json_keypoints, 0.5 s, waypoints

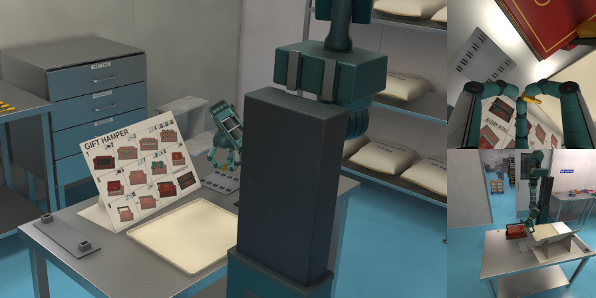R 284 529 116, 0 0 -100, -93 -36 0, 14, tips 0 -14 135, 14 8 136, -14 8 136. Base. Camera -1017 -601 936, 69 61 -40, 67 -74 4
{"arm": {"points": [284.0, 529.4, 235.7, 299.8, 535.6, 115.7, 268.2, 523.3, 115.7], "thumb": [0.0, -14.2, 134.6], "index": [13.7, 7.9, 135.8], "middle": [-13.6, 7.9, 135.5]}, "base": [0.0, 0.0, 0.000]}

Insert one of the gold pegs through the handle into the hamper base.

{"arm": {"points": [285.9, 529.2, 235.2, 294.8, 533.0, 115.2, 276.2, 525.7, 115.3], "thumb": [0.0, -14.6, 134.4], "index": [10.8, 6.5, 133.8], "middle": [-9.9, 6.0, 133.5]}, "base": [148.7, -0.7, -0.010]}
